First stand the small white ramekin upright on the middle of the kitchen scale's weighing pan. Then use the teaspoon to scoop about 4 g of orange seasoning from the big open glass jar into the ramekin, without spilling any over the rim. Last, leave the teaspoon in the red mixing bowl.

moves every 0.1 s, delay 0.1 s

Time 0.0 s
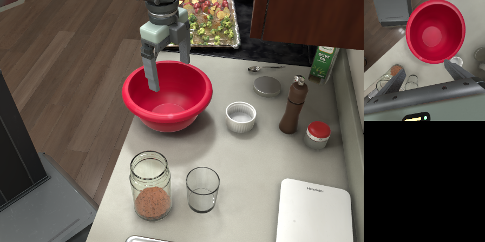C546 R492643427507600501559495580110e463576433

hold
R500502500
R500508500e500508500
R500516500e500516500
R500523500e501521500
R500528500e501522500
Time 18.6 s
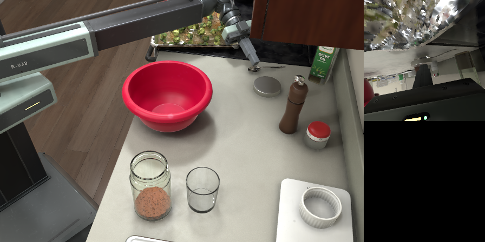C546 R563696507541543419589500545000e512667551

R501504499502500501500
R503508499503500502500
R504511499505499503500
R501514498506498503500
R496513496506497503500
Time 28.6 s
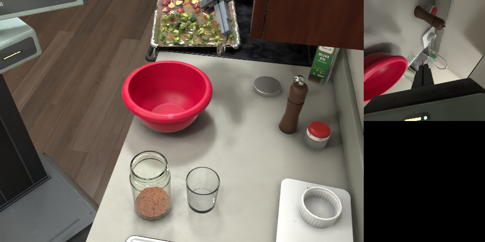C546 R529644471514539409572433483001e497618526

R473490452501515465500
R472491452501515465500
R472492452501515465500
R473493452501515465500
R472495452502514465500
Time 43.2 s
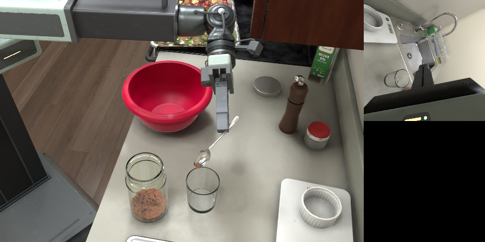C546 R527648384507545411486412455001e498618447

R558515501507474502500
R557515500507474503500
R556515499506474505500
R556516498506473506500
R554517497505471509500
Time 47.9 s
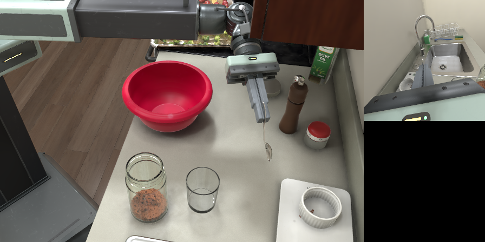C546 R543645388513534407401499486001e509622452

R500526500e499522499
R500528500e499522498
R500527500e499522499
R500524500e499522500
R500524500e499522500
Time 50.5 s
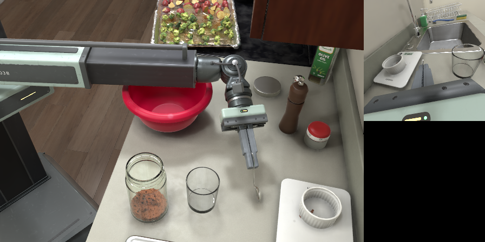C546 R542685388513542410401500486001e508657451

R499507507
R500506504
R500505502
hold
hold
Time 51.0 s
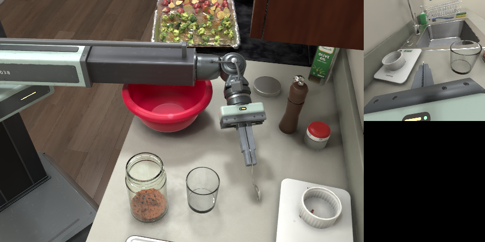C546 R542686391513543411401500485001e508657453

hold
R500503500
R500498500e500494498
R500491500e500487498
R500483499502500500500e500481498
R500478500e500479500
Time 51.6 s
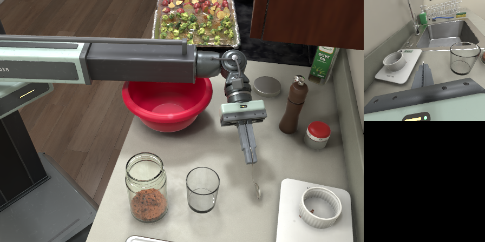C546 R542682391513545412401500485001e508652453

R500473500e500478502
R500471500e500478502
R500474500e500478501
R500475500e500478501
R500475500e500478501
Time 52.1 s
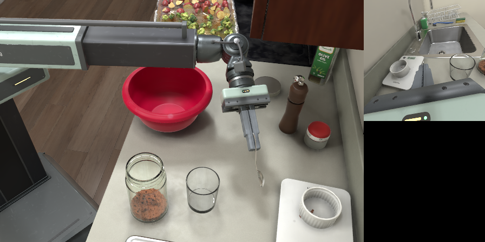C546 R542670391513544411401500485001e508642453

R500474500e500478501
R500474500e500478501
R500475500e500478501
R500475500e500478500
R500476500e500478500
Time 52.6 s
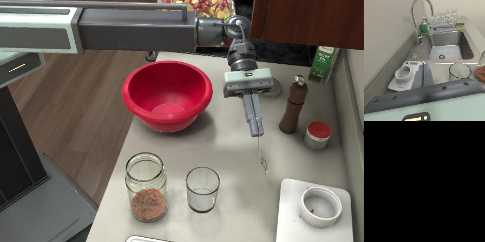C546 R542656391513544411401500485001e508627453

R499475500e500478500
R499477500e500478500
R500482500e500479498
R500489500501500500500e501487499
R500496500
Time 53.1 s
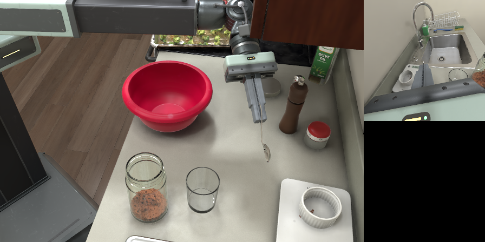C546 R542646391513545412401501485001e508616453

hold
hold
hold
R494499499500500501500
R486498498499501501500
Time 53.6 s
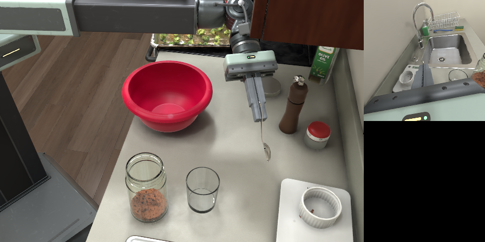C546 R542646391513545412401500485001e508616453

R474496496498502502500
R463495495497503503500
R451493493497504504500
R442492493496504505500
R438491494496504506500
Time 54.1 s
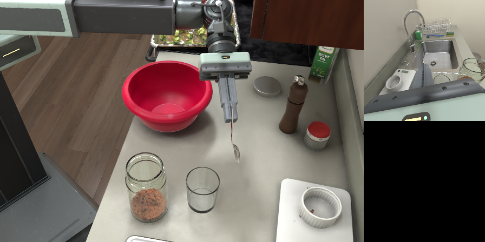C546 R519643388506541409401493491001e489616452

R438490494496505505500
R439492496496505504500
R441494498497503504500
R448496501499502502500
R457498502
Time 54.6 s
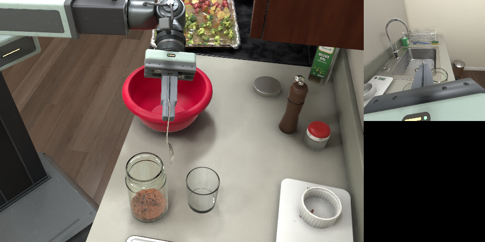C546 R489640387498536407401486496001e468616452

R471499502
R483499501
R493500500
R498500500500501501500
hold
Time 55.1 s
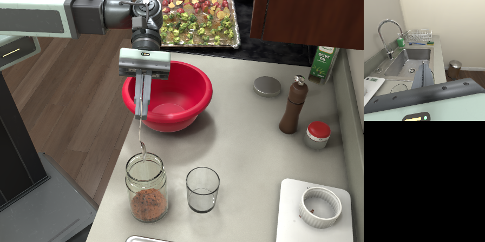C546 R478640387498535407401486497001e454616453

hold
hold
R500503499502500499500
R500508497504500498500
R499516493508498499500
R499525489512495500500
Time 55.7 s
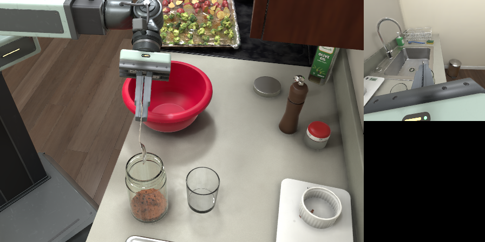C546 R478642386498539408401487497001e453616450

R498531486515493500500
R498532484516491501500
R500532482517491502500
R502531481517491502500
R504530480517491502500
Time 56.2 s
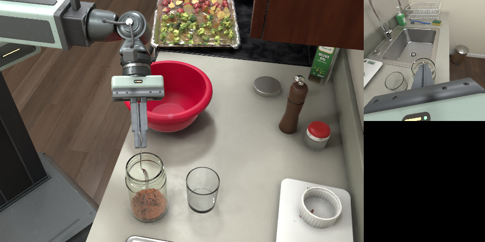C546 R477657379508561421403488481001e447616438

R504527482517491501500
R505523487516493500500
R504518492514494500500
R503512496509496500500
R502506498505498500500
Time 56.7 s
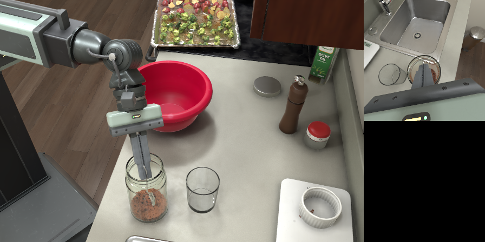C546 R479670370517581444407495464001e445616418

R501503500503499500500
hold
hold
hold
R500503500502500500500
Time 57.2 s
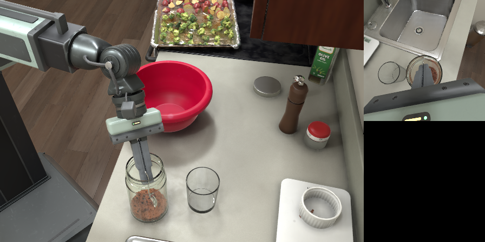C546 R480672370518584449408497462001e445616415

R500506500505499500500
R501510501509498501500
R502512502512498502500
R504511502510498504500
R504509501507498507500
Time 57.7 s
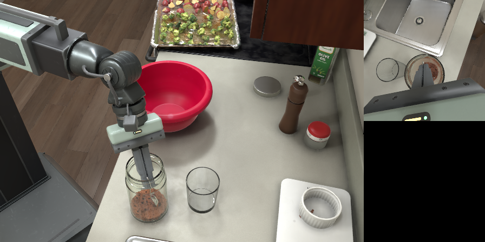C546 R481677370517591462409501460001e446616409

R502507501505499509500
R500505500503499509500
R497503500502499510500
R494502500502500510500
R493502497502501510500
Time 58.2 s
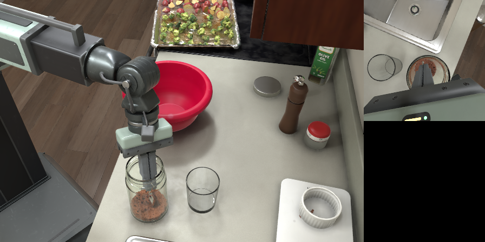C546 R481679371503595469410488457001e456616403

R490502497503501510500
R487500497501500508500
R487498497499500506500
R491495498496500505500
R497493498493499505500
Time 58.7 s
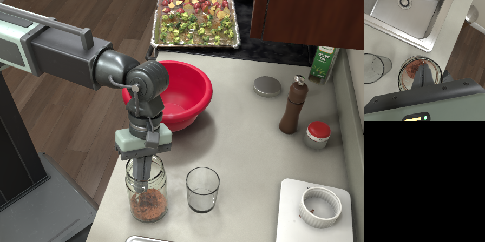C546 R475679369488594469413475458001e460616402

R500492497492499506500
R502491497492499507500
R504490498493499508500
R505490500494500508500
R505489501495500508500
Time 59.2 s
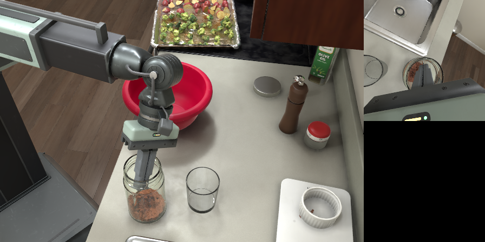C546 R476675368478588458417460460001e466616407

R505489502495499507500
R505489503493498506500
R504489504493498505500
R503488505493498505500
R503487506494498505500
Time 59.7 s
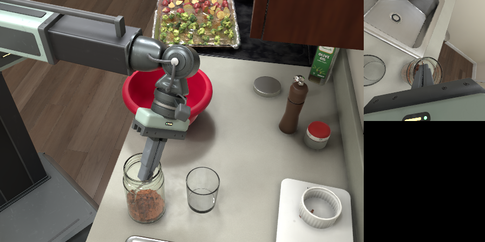C546 R479669370469578446424445464001e476616415

R504488505496499507500
R506488504497499510500
R510486503497495512500
R513485502499491514500
R518487500503492518500
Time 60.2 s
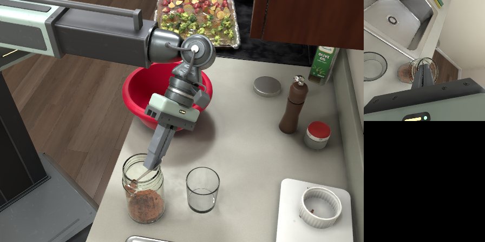C546 R482662372460569440437432463001e483616419

R522487498505495520500
R521484502502492518500
R515481509498486514500
R508482513495483509500
R502484512493483505500
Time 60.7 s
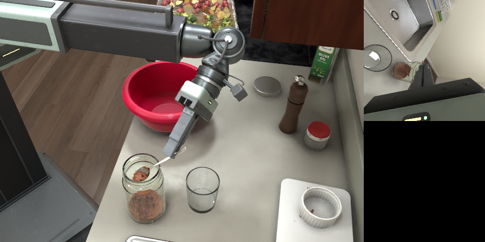C546 R492654374453557433469418453001e499616424

R498486512492484501500
R496487511492486499500
R495488509493488497500
R495490508494490497500
R496493506495493498500
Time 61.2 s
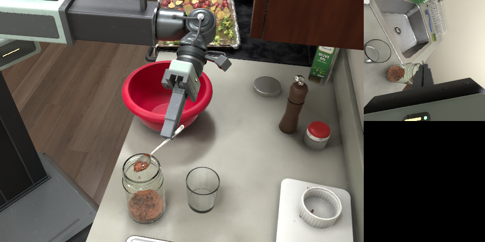C546 R490647381475546415481411458001e482616442

R498495503497496498500
R499498501499498499500
hold
hold
hold
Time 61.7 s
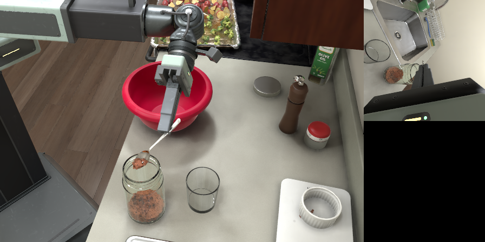C546 R490645382479544413481411459001e478616444

hold
hold
R505500501500498499500
R512500501500496499500
R522499502499494499500
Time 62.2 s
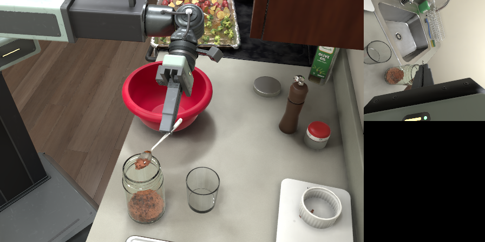C546 R492645382482544412482411459001e479616445

R532499503499491498500
R543501504500486497500
R552502504501483498500
R556505504502481499500
R558508503504479500500
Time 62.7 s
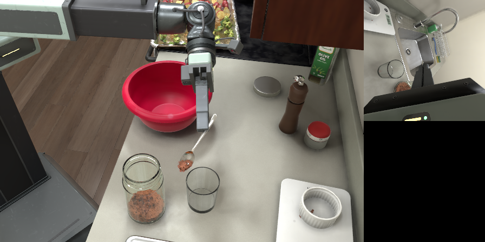C546 R513646384503545411489411455001e485616447

R558510502505479500500
R557511501505479501500
R557513500506478503500
R556514499506478504500
R556513499506477504500
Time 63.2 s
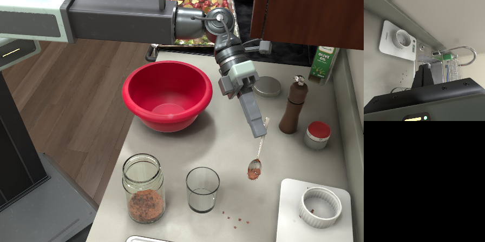C546 R545652384534554423511416446001e495616441

R555513498505476505500
R554515498503475509500
R551517497503475512500
R541522496505479513500
R528524495509486512500
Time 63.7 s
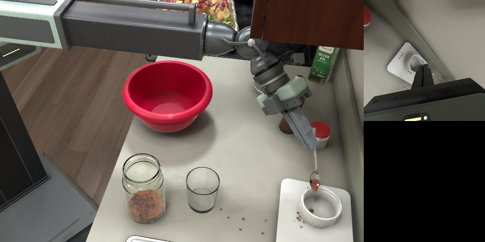C546 R575662383553568449550427453001e515616423

R516519494514500504500
R508511492517516495500
R504504490518526488500
R503499489518532484500
R502498489517534483500
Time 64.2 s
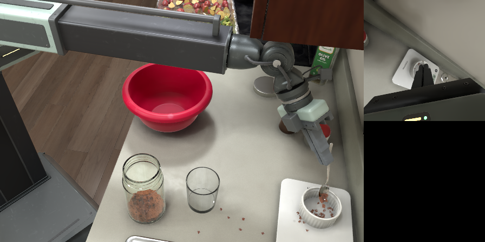C546 R581667378548576457523442422001e524616414

R502497489517534482500
R499498490517534482500
R496500490516535484500
R496501491514532486500
R496500492511527487500
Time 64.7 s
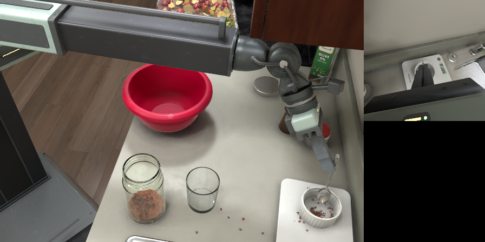C546 R580667372542576451454472416001e527616412

R497500494508519490500
R498500497505511494500
R499500499502505498500
hold
R500500500500500500500
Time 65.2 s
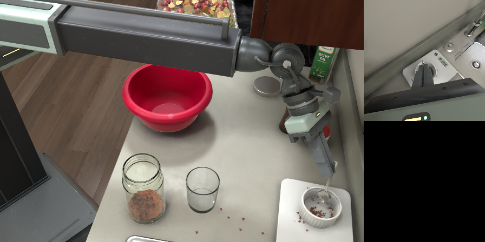C546 R579667371540576449436484425001e528616412

hold
R499499500500501499500
R497494502498502497500
R493487504495504494500
R483480507493507490500
R471476509491509488500
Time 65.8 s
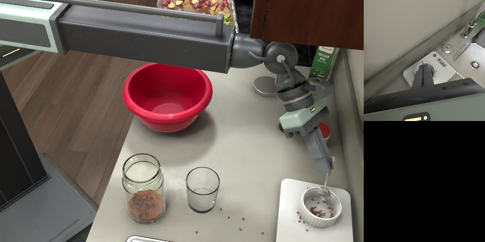C546 R575662372543569442429486430001e522616418

R456477510491510490500
R447480510492511493500
R443483509492512495500
R443484509493512496500
R443484509493512496500
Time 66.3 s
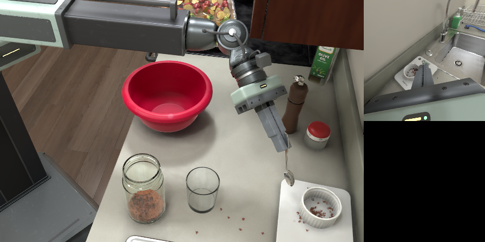C546 R548652378538554425415488448001e497616434

R442483509493512497500
R441484508493513497500
R441485508493513498500
R441487508494513499500
R440488507494513499500
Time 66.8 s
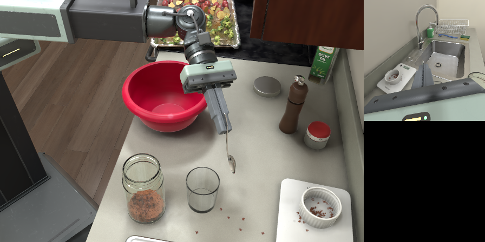C546 R515644383522542412405487470001e475616446

R440489507495514499500
R440491506496514499500
R443495504498513500500
R447500503500512501500
R459509499504509501500
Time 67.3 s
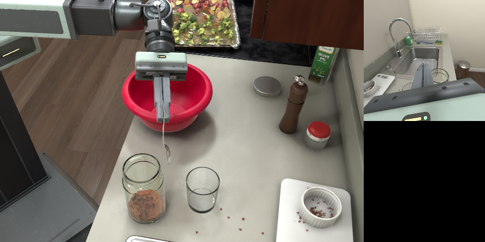C546 R484640386502536407401488493001e457616451

R471519495509506501500
R485530489514503501500
R495538484518501501500
R500540481520499500500
R501538480520498499500
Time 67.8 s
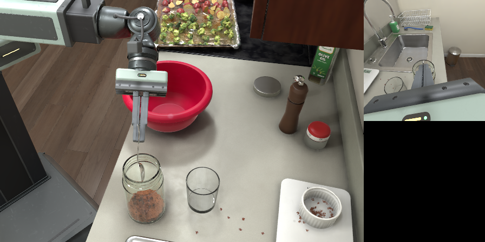C546 R476656379498560420401489494001e453616438

R502534480520498498500
R503531480519498496500
R503526485517497494500
R503520491515497495500
R503513496510498496500
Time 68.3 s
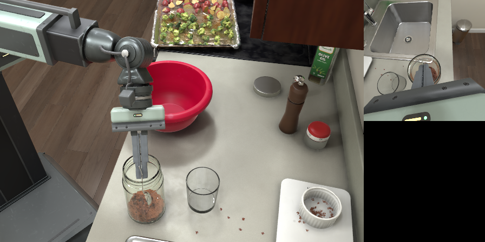C546 R477670370506581442401498488001e450616420

R502507498506499498500
R500503500503500499500
hold
hold
hold
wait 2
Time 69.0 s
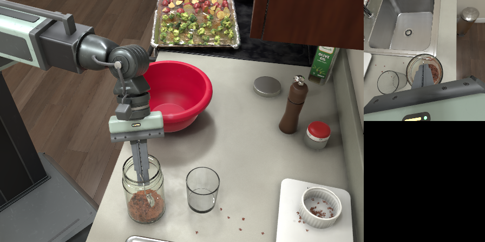C546 R478673370509586449401502487001e449616414

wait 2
R500502500502499500500
R500506499505499501500
R501509499508499502500
R502511499510498503500
R502510500510498505500
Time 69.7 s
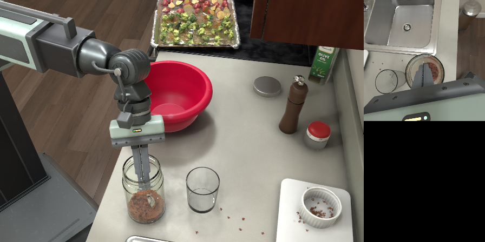C546 R478677369507591459401501485001e451616408

R503508500508499506500
R501505500506499507500
R498503500505499508500
R495502501504500509500
R494501501504500509500
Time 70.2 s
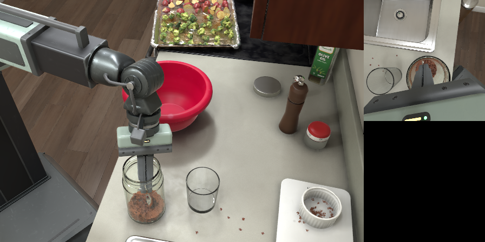C546 R478680369495595470402489483001e459616402

R492501500504500509500
R489501500505500508500
R488499501502500506500
R489497501498500505500
R492494500496500506500
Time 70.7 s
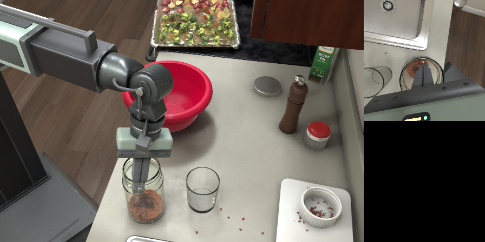C546 R473680370482595474404477482001e462616400

R496492498495500507500
R500491497494499508500
R502491497494499508500
R503491498495499509500
R505491498497499509500
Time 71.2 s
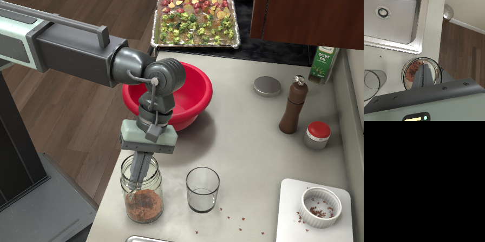C546 R473675369469588464409462483001e470616403

R506490499497499509500
R506489500497499509500
R506489501496499508500
R505488502496499508500
R505487504496498508500
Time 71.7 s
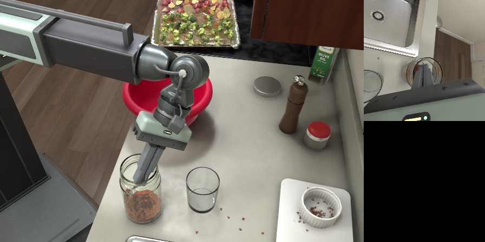C546 R475670369458581459416448484001e479616406

R506487504496498508500
R506487504497498508500
R506487504498496509500
R508487502499489510500
R510488501501484511500
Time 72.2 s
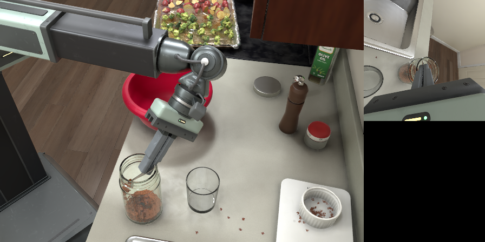C546 R479663371449570450428433480001e490616413

R515489499505483514500
R519489497507484516500
R519489500505483515500
R515488506502481513500
R510487510499480509500
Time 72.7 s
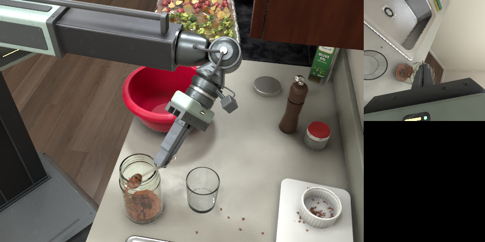C546 R488658371449562440456422456001e497616417

R506488511497480506500
R502490511496481504500
R499491511496482501500
R497491511495482500500
R497490511495483500500
